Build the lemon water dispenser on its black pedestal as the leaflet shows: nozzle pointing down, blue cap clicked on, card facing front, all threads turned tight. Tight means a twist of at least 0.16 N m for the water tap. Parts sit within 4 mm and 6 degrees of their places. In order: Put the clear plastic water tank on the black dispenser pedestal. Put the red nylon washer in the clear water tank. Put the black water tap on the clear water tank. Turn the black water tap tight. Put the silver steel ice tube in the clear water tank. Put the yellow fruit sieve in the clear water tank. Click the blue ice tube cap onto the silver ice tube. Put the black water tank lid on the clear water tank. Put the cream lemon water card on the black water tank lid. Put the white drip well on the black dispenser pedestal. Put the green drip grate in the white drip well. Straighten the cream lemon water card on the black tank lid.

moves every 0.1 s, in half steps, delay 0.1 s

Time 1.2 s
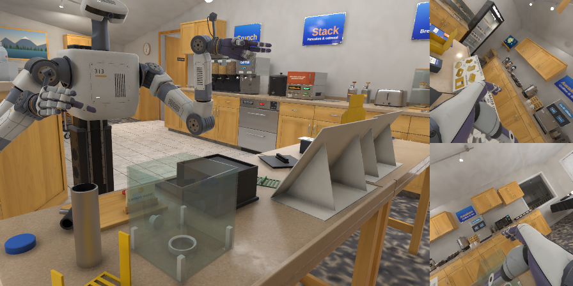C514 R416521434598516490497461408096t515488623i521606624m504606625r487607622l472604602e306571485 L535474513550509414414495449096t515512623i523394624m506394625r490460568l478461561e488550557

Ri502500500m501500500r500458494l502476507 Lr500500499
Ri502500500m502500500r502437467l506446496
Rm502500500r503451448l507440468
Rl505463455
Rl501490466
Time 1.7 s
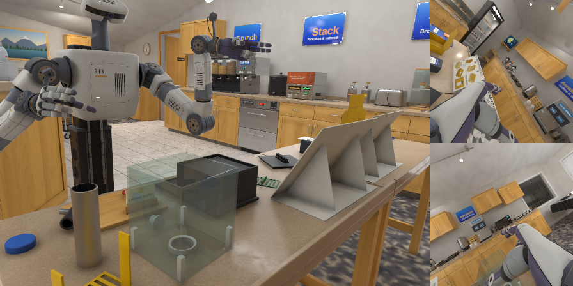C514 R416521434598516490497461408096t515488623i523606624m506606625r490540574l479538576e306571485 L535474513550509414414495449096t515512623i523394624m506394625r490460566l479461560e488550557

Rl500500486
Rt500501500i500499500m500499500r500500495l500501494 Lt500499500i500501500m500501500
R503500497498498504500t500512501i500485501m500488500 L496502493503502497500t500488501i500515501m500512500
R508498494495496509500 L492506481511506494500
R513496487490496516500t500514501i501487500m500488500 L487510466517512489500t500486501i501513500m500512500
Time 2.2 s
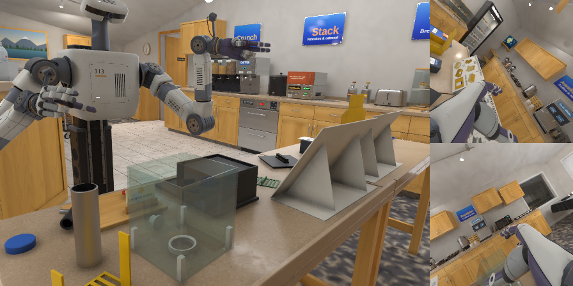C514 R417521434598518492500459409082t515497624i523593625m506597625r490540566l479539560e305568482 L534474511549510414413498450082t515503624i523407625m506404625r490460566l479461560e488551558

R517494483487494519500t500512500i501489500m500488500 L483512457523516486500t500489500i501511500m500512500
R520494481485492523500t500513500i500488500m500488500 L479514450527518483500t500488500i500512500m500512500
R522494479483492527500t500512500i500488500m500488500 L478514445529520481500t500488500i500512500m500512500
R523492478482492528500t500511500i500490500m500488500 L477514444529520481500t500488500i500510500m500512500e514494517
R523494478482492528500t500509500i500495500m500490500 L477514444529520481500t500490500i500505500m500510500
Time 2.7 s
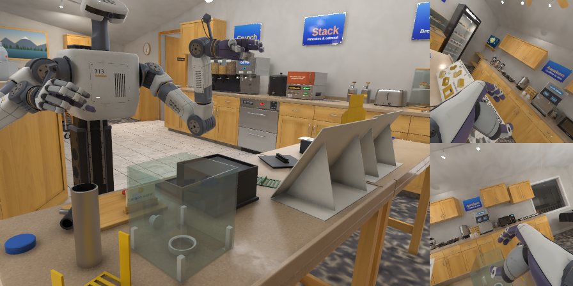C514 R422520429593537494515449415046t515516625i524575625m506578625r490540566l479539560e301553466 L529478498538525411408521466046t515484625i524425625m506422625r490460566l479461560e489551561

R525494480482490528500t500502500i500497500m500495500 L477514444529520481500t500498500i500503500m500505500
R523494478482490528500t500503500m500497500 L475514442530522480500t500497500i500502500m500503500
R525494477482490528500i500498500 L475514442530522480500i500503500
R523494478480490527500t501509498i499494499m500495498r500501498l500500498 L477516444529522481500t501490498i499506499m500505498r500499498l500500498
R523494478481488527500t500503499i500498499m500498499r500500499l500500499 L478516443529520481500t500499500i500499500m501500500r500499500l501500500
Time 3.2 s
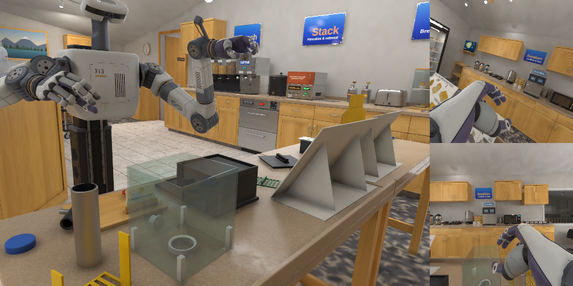C514 R428519423581558493535442427033t515523624i524570625m506571625r490540566l478539559e302535452 L522483484528542414410542492032t515477624i524430625m506429625r490460566l478461559e492547562

R523496478479488525500t500499500i500501500m500501500r500500501 L478516443527520480500i500498500r500500501
R525498480479488525500r500500501l500500501 L475516442529520479500m500498501l500500501e514474498
R525500480478486524500 L474516444529522479500
R523500481478484524500 L475518448527522480500
R523502481478484521500 L475522448526522478500
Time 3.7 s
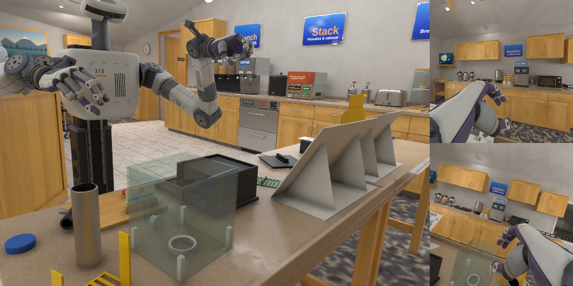C514 R434520418568573490556440443034t515522624i524571625m506572625r490540566l478539560e309526445 L516488469522559422420556520035t515478625i524428625m506428625r490460566l479461560e495541561

R523502481478484521500 L475522451525522477500
R523504481477482519500 L476524452525520477500
R523502481477482519500 L476524455525520477500
R522504482478480518500 L474526456524522475500
R522506482478480518500 L473528458522524476500
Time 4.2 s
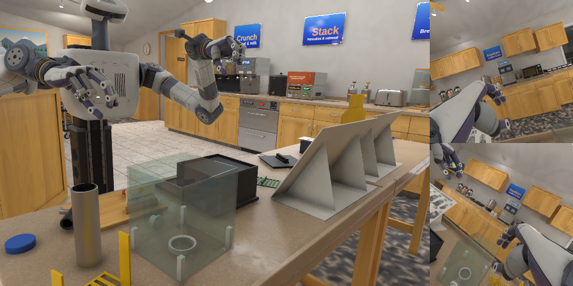C514 R439521413556581485574442465034t515522624i524571625m506572625r490540566l478539560e317523441 L509494458522571433439564547035t515478625i524428625m506428625r490460566l478461560e497536558

R522506482477480516500 L474530459522524476500
R522506482477480516500 L475532461521522475500
R522506482476480518500 L476532462521522472500
R522510482476480515500 L474534462521524475500
R523510481476478515500 L474532462521524475500
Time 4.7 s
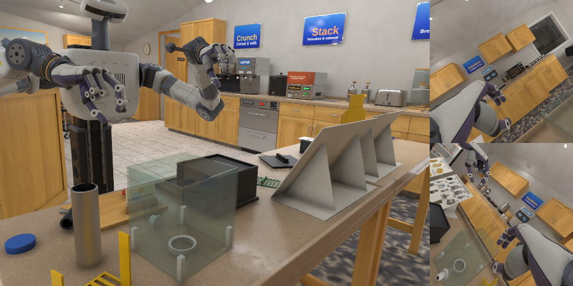C514 R444523408548585477586450491035t515522624i524571625m506572625r490540566l478539560e326522438 L503503448526577443465563569035t515478625i524428625m506428625r490460566l478461560e497532556

R523512481475478513500 L475532464521522475500
R522510482475478513500 L475532464519522473500
R522514482475478510500 L476534465519524473500
R520512481475478510500 L479534465519524473500e502476490
R520516481475478510500 L482536468519524473500
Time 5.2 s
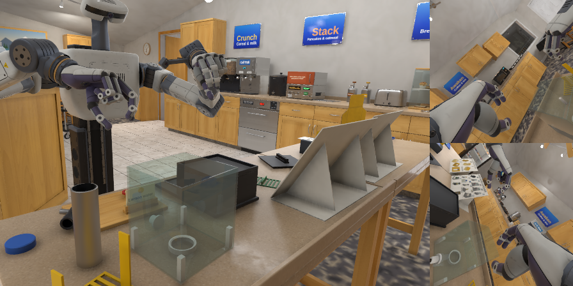C514 R450526403544584468590460518035t515522624i524571625m506572625r490540566l478539560e335522436 L497512439534580451495554584035t515478625i524428625m506428625r490460566l478461560e497527553

R522514482475478508500 L483536467517524473500
R522516482474478506500 L484536469517524473500
R520516481474478506500 L486536470515524472500
R519518479474476506500 L485538473515524472500
R519518482475476505500 L488538473515524472500
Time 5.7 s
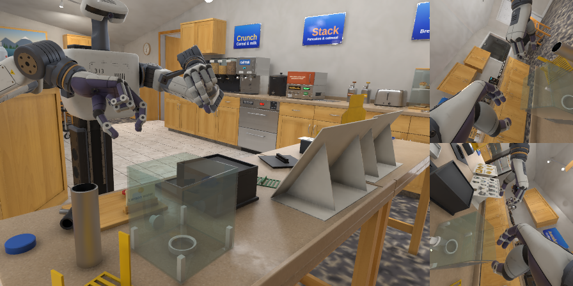C514 R455530397546579458586473544035t515522624i524571625m506572625r490540566l478539560e343523436 L494521431544577454525538589035t515478625i524428625m506428625r490460566l478461560e496523549

R520518483474476503500 L491538474515524472500
R519520482474478503500 L492538475513526471500
R520520481475478505500 L492540478513526471500
R520520481475476505500 L495540478513526471500
R519518482477478504500 L494536477513524471500
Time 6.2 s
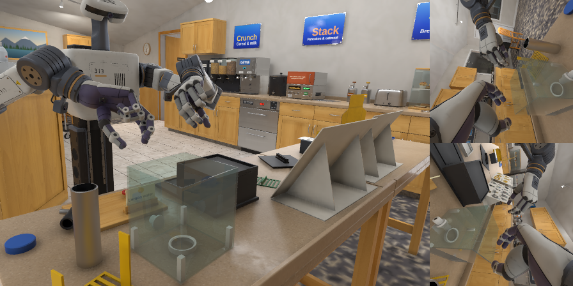C514 R460534393552571453576486563035t515522624i524571625m506572625r490540566l478539560e349524436 L492530426552571453549519585035t515478625i524428625m506428625r490460566l478461560e495521546

R516516484478480502500 L495534478511522475500
R513512487481484503500 L493528482509518480500
R509508490487488503500 L495524488507514484500
R508506494491492502500 L498514494505510488500
L500506497
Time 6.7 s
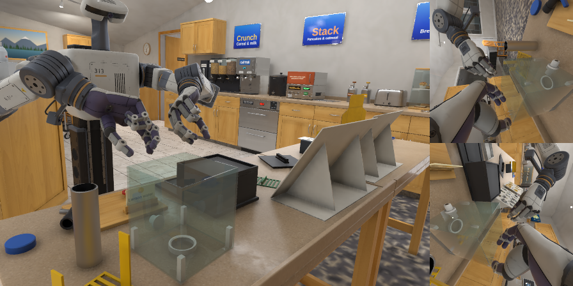C514 R464537389558565450566499575035t515522624i524571625m506572625r490540566l478539560e357524437 L491537421558564450565500576035t515478625i524428625m506428625r490460566l478461560e492519542

hold
hold
R499500498
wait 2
R500502500 L502504499
R505514496 L506516495
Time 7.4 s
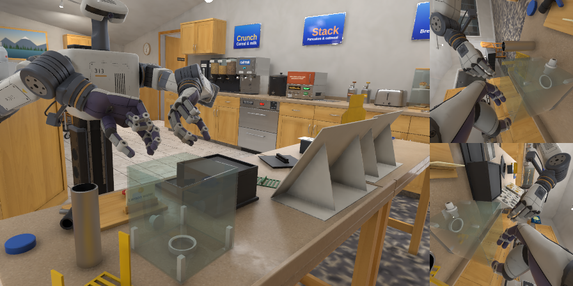C514 R464537389558564450566500576035t515522624i524571625m506572625r490540566l478539560e357524437 L491537421558564450566500575035t515478625i524428625m506428625r490460566l478461560e491518541

R511530491e511502501 L511532491
R518546487 L515546487
R522550482 L520554483
R522552482 L522552482
R520548483 L522548482
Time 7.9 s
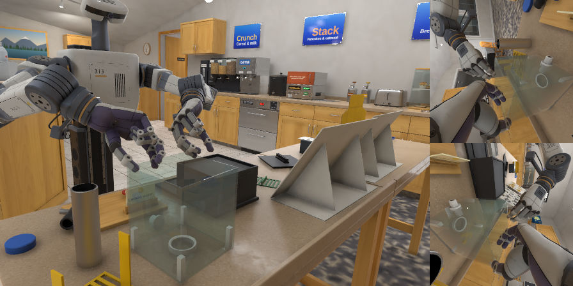C514 R467547386558565450565500576035t515522624i524571625m506572625r490540566l478539560e363526438 L495547418558564450566500575035t515478625i524428625m506428625r490460566l478461560e489523540

R517540486 L516540484
R514530488 L514532488
R508516494 L508518494
R503506497498500501500
hold
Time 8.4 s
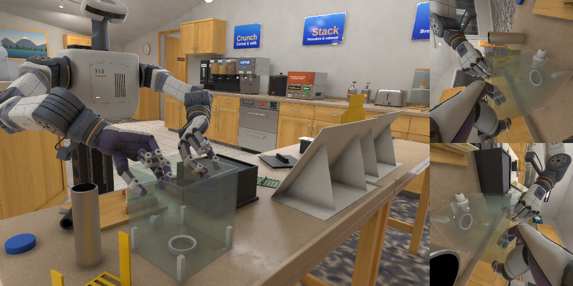C514 R471555383558565450565500576035t515522624i524571625m506572625r490540566l478539560e368528440 L498555415558564450566500575035t515478625i524428625m506428625r490460566l478461560e486525537

hold
hold
Rt500505500i500496500m500496500 Lt500494500i500504500m500505500
hold
Ri500496500m500496500 Lt500494500i500504500m500505500
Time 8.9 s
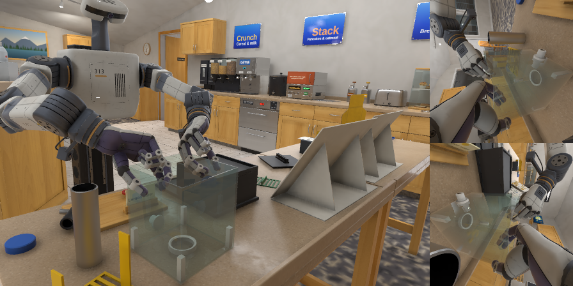C514 R471555383558565450565500576028t515525624i524568625m506569625r490540566l478539560e368527440 L498555415558564450566500575027t515474625i524431625m506432625r490460566l478461560e486525537

Rt500504500i500496500m500496500 Lt500495500i500504500m500505500
Ri500496500m500496500 Lt500495500i500504500m500505500
Rt500503500i500496500m500496500 Lt500496500i500504500m500505500
Rt500503500i500496500m500496500 Lt500495500i500505500m500505500
Rt500503500i500496500m500496500 Lt500495500i500505500m500505500
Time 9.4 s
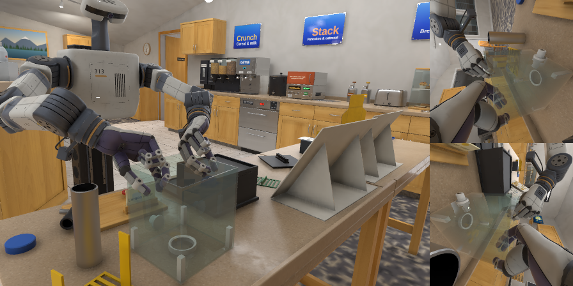C514 R471554383558565450565500576018t515530624i524562625m506563625r490540566l478539560e368527440 L498555415558564450566500575013t515467625i524437625m506440625r490460566l478461560e486525537

Rt500503500i500495500m500496500 Lt500495500i500505500m500505500
Rt499504500i500495500m500496500 Lt500495500i500505500m500505500
Ri500495500m500496500 Lt500495500i500505500m500505500
Rt500504500i500495500m500496500 Lt500495500i500505500m500501500
Rt500504500i500495500m500496500 Lt500497500i500505500m500500499
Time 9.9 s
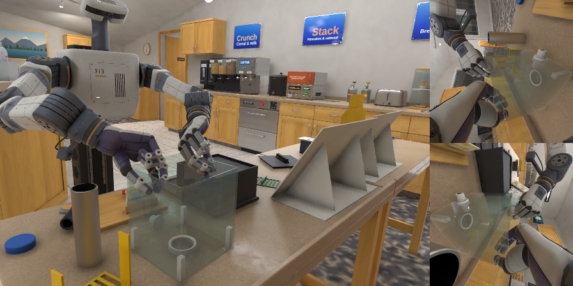C514 R471554383558565450565500576006t515535624i524555625m506556625r490540566l478539560e368527440 L498555415558564450566500575001t515461625i524445626m506445626r490460566l478461560e486525537

R500500500t500504500i500495500m500496500 Lt500493498i499503499m500505498r500500499
Rt500504500m500495500 Lt501481492i498508496m499511495r500500497l500500498
Rt501505498i499496498m500498499 Lt503471486i497513493m499515492l501500497
Rt502517493i497491496m500494496r500500497l501500498 Lt504469484i497515493m499516491r500500497
Rt503527487i496486493m499490493 Lt504471485r500500497l501499497
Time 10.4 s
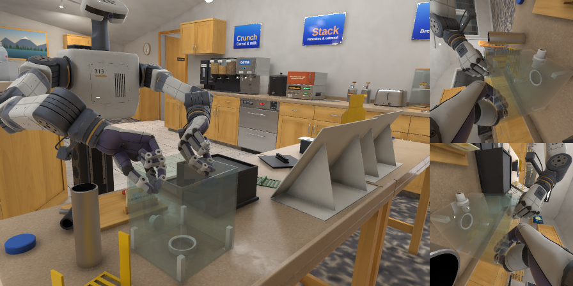C514 R471555383558565450565500576000t515539624i524552626m506553625r490540565l478539559e368527440 L498555415558564450566500575000t516458624i525446625m507446625r490460563l479461557e486525537

Rt504528486i496485493m499488493r500500497l501501497 Lr500500497
Rt504528487i496484493r500500497 Lr500500497l500500498
Rr500500497l501500498 Lt504470485r500500497l500500498
Rr500500497l500500498
Rt503528486r500500497l500500498 Lr500499497l500499498
R498500501
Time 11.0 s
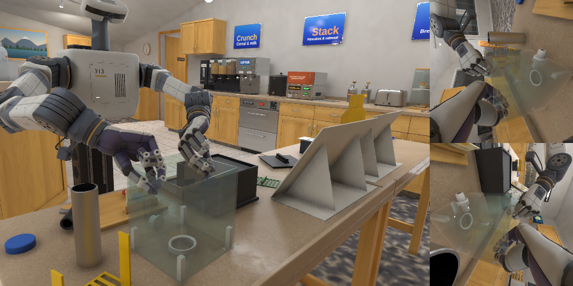C514 R471554383558564450565500576000t516539624i527551625m507552624r490540560l479540554e368527440 L498555415558564450566500575000t515458624i526446625m504446625r491460558l479460553e486525537

R498494501r500501497l500501498e496494498 L500494500e502488499
R498482501e497482500 L500482500r499499499l500499499e502476499
R500466500e497468500 L500466500e500464500
R498450501i492484492r499501499l500501498e499458498 L498448501e500456500
R497438503e497452497 L498436504i494515493r500498499l500500499e503450500
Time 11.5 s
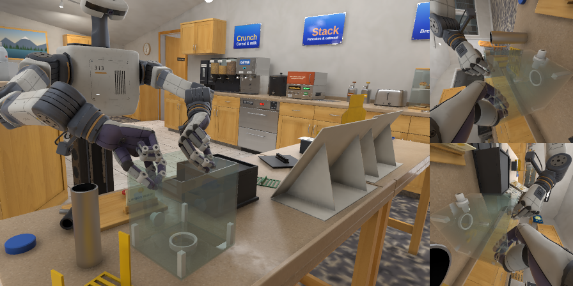C514 R471549383558565450566500576000t517539624i527551625m507552624r490541557l478541552e368522440 L498550414558564450566500575000t516458624i526446625m504446625r490458557l478458552e486519537

R497444503e499454498 L498442504e503454500
R498454501m498490494r500502499e499458498 L500452503e500458500
R498460501e500460500 L500458500e499460498
R500460500e500458500 L500458500e499458498
R498456501e500456500 L498454501e500456500
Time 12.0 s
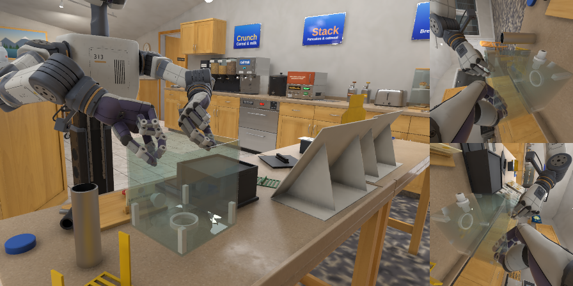C514 R471537383558565450566500575000t517539624i528551625m505551624r490543556l478542551e368511440 L498538414558564450566500575000t514458624i521446625m504446625r490457556l478459551e486508537

R497454503i491483492m500490495e499456498 L500452503e500456500
R497454503e497458500 L500454503498498501500e500458500
R498456501e498458501 L500456503e500458500
R498454501e500456500 L498456501e500456500
R498452501e499454498 L498452501e500454500
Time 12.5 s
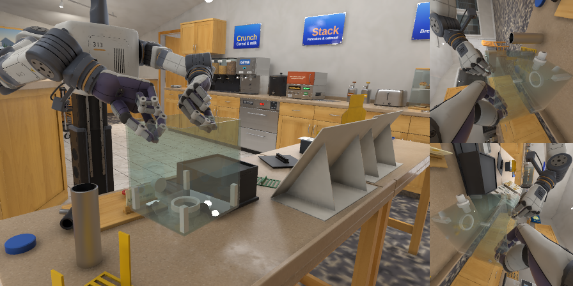C514 R471528383558565450565500576000t515540623i522552626m505552624r490543556l478542551e368502440 L498528415558565450565500576000t514458624i521446625m504446625r490457556l478459551e486499537

R498452501e497456500 L498452501e500456500
R500458503e500460500 L497456503t504470485i500514494e500460500
R500458503e498460501 L500458503e500460500
R500464503e498462501 L500464503e498460501
R498472501e498468501 L498472501e497468500
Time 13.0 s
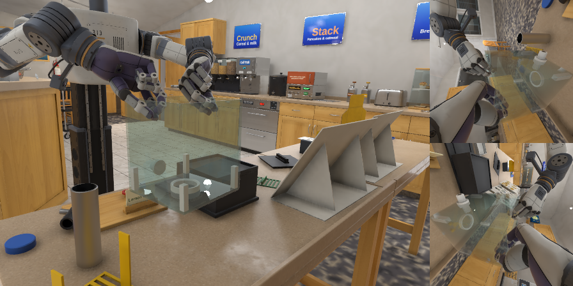C514 R471516383558565450565500576000t515540623i522552626m505552624r490543556l478542551e368489440 L498516415558564450565501576000t515458624i525447625m504446625r490457556l478459551e486486537

R498486501
hold
hold
Rt502527487
Lt503470485i495515493
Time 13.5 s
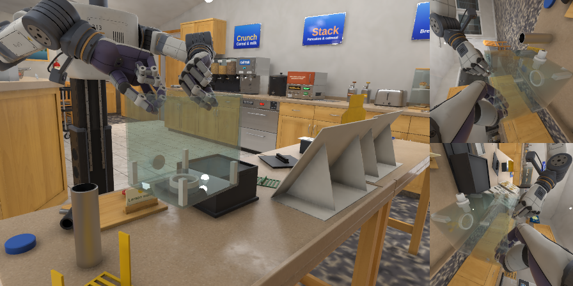C514 R471515383558565450565500576000t515540623i522552626m505552624r490543556l478542551e368487440 L498515414558565450565501576000t515458624i525447625m504446625r490457556l478459551e486485537

hold
R499496511 L500496510
R504498523 L505496522
R508500538500502500500 L509498536500502500500
R509498552 L514498551
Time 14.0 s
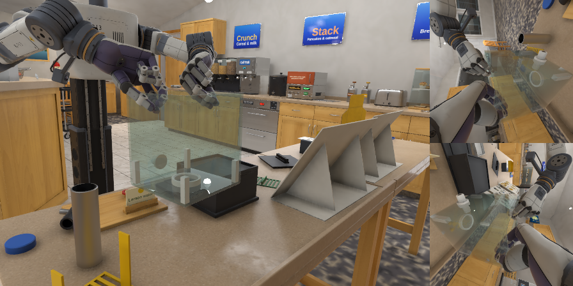C514 R472515387557565450566500575000t515540624i522552626m505552624r490543556l478542551e366489440 L499515418558564450566500575000t514458624i522446625m504446625r490457556l478459551e489486541

R514498567502504499500 L517498564500502500500
R516500578 L520498574502502499500
R518502587502504499500 L522498583502504499500
R520502593t501527487i497483492 L524500589
R521502594502504499500e484506500 L527500592501504502500
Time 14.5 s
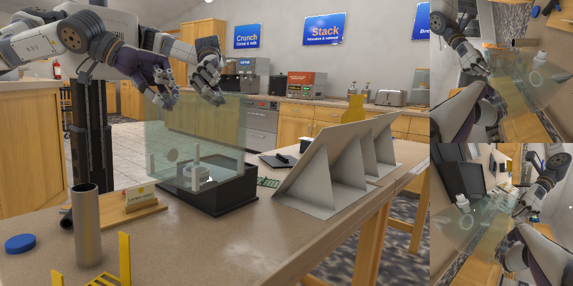C514 R476516406556565449568499573000t515540624i523552626m505552624r490543556l478542551e359494440 L505515437557564448568499574000t514458624i522446625m504446625r490457556l478459551e500489559

R522502596e492500499 L527502592503504500500
R521502597502504499500e497506503 L527500592502504499500
R520502596 L526498590
R520502596500502500500 L527500592500502500500
R521502594500504500500t499528486m500491495 L527498592502504499500
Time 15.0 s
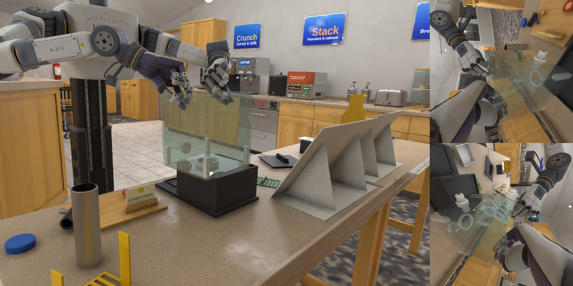C514 R482517428556565448570498571000t516539624i527551625m505551624r490543556l478542551e359495440 L510516457556564447570498572000t514458624i522446625m504446625r490457556l478459551e507489577

R521502591 L526500588
R519504588502502499500 L526498585502504499500t502471485i498515493m501515492
R517502580500502500500 L521500576
R512504568500502500500i492484492m499492496 L518502563500502500500e503482563
R510506549500502500500 L514506548
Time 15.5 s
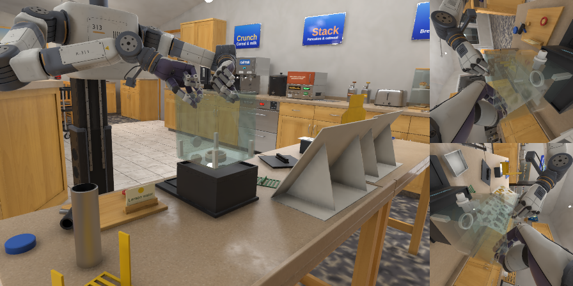C514 R487518451554564446572497569000t516539624i527550625m506551624r490543556l478542551e366502445 L517517480554564446572497569000t513458624i522446625m503446625r490457556l478459551e509486602

R504514530 L509510529
R502514514 L504512515501500502500
Lm502516491
Ri492483491 L501498502500500500500
hold
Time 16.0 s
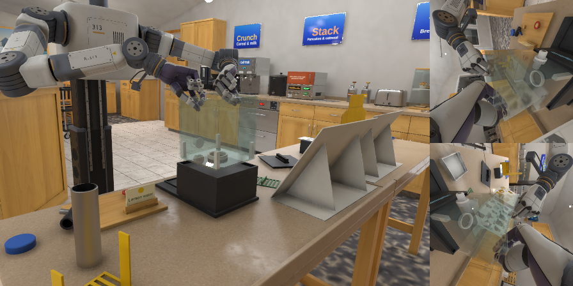C514 R488521455554564446573496569000t516539624i527551625m505551624r490543556l478542551e367504447 L518520484554565446573497569000t514458624i522446625m506446625r490457556l478459551e509486606

Lm499514493
R498496501 L498498501
Lm497512494
hold
hold
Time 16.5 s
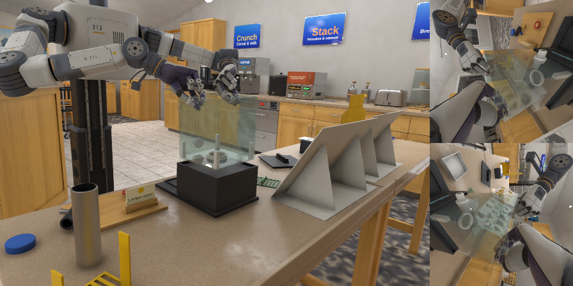C514 R488521455554565446572497569000t515539624i524551625m505552625r490543556l478542551e367504447 L518520483554565446572497569000t515458624i522446625m509446626r490457556l478459551e509486606

hold
Li498514493m497513493
hold
R497496503 L497496503
hold
hold
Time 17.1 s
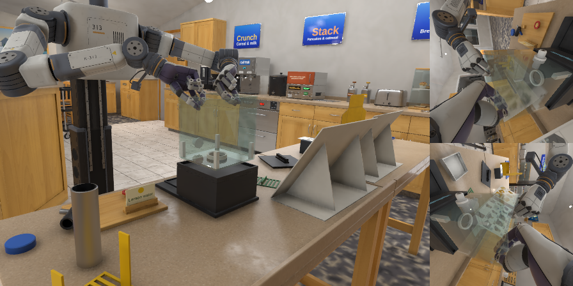C514 R488521455554564446572497569000t515539624i524551625m505552624r490543556l478542551e367504447 L518520484554565446572497569000t515458624i521446625m509446625r490457556l478459551e509486606

L498496501
hold
Li499514494m496514493
R501504502 L503504500
R507516499 L507516499
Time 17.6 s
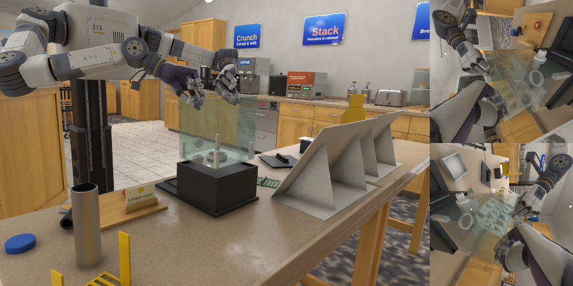C514 R488521455554564446572497569000t515539624i524551625m505552624r490543556l478542551e367504447 L518520484554565446573497569000t514458624i523446625m503446626r490457556l478459551e509486606

R509522498 L509522498t503471485m502515492
R504518499 L504518499
R497510500 L497508500
R489502499 L489500499
R487498497 L487498497
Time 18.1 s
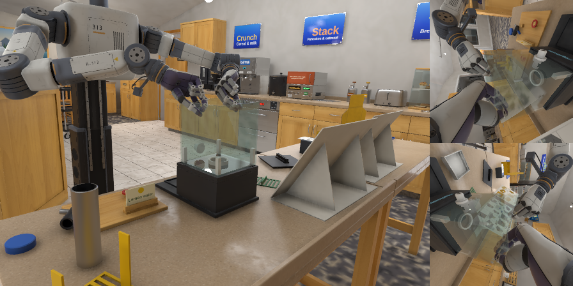C514 R489525454554565446572497569000t515539624i524551625m505552624r490543556l478542551e367506448 L519524483554565446572497569000t515458624i524446625m506446626r490457556l478459551e509487605

R492502499 L492502499
R498508501 L498506501
R501510502 L501510502
R503506503498500501500 L504512502498500501500
R508502506497500505500 L508512506498500504500
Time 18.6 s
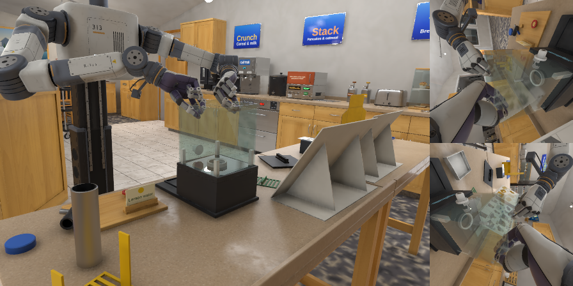C514 R489527454554564446572497569000t515539624i524551625m505552625r490543556l478542551e367507448 L519526483554565446573498569000t515458624i524446625m506446626r490457556l478459551e509488605

R509500508 L508510509498500504500
R505500503498500504500t500527487i494481491
R500500500 L501500502498500501500
L500500500
hold
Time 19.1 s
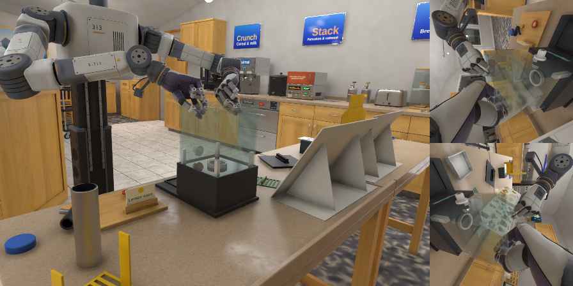C514 R490527455552565445572500569000t515539624i524551626m505552625r490543556l478542551e369506448 L520527484552565445573500569000t515458624i524446625m506446626r490457556l478459551e508489607

R500502500t500521491i495486494m500494497 L502502499t501477490i498510496m499511495
Rt500507498i498495498m500498499 Lt500492497i499504498m500504498
Rt500499500i501501500m500501500 L500502500t500501500i500499500m500499500
Rt501497500i503504500m500503500 Lt500503500i500497500m500497500
Rt500496500i502508501m500505500 Lt500504500i500495500m500495500
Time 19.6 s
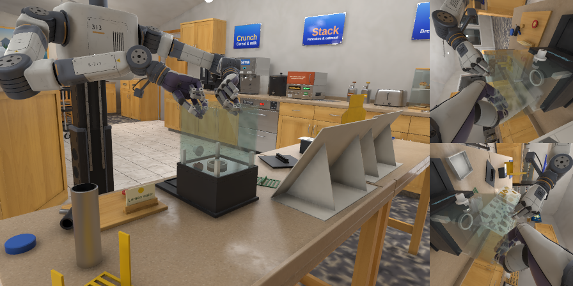C514 R490527455552565445573500569002t515537624i524553626m506553625r490543556l478542551e369506448 L520527484552565445573500569001t515461624i524444625m506444626r490457556l478459551e508489607

Rt500487500i501514500m500514500r500498504l500498504 Lt500514499i501488500m500487499r500502504l501501504
Rt500489500i499514500m500512500r500499503l500499503 Li500489500m500489499r500501503l500501503
Rt500494500i499507499r500498506l501498506 Lt500508500i500494500m500494500r500502506l501502506
Rr500499504 Lr500501504l500500503
Rm501500501r500500504l500500503 Lr500500504l500500503
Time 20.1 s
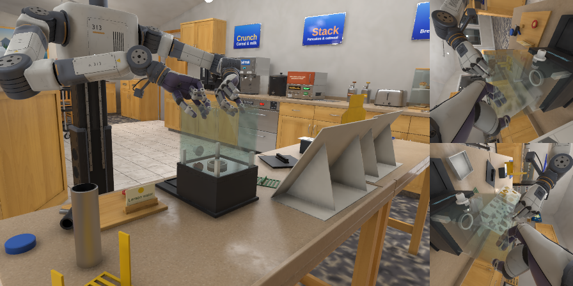C514 R490527455552565445573500569026t515526624i524567625m506567625r490541562l479539557e369506448 L520527484552565445573500569025t515473624i524433625m506433625r490459562l478461556e508489607

Rr500500502l500500502 Lr500500502l500500502
Rr500500502l500500502 Lr500500502
Rr500500502 Lr500500502
Rr500500502 Lr500500502l501500501
Rr500499501 Lr500501501
Rr500499501 Lr500501501
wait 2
R502502499 L502502499
hold
